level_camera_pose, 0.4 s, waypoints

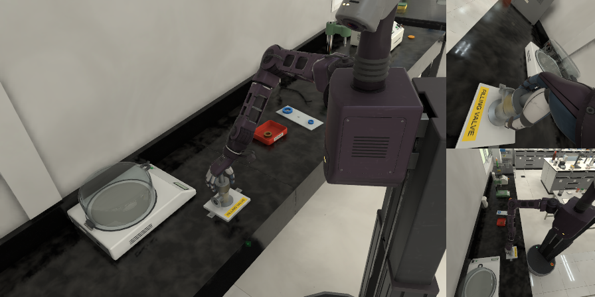R -93 873 938, 0 100 0, -92 0 -40, 61, tips 12 3 105, 18 76 105, 3 76 106, -11 76 102, -23 76 91. Base. Camera 970, -6 60 79, 99 10 0
R477718484500600500408500460061t500500500i500500500m500500500r500500500l500500500 B500500500

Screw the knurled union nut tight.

R477718485500600500480500402060l500501500
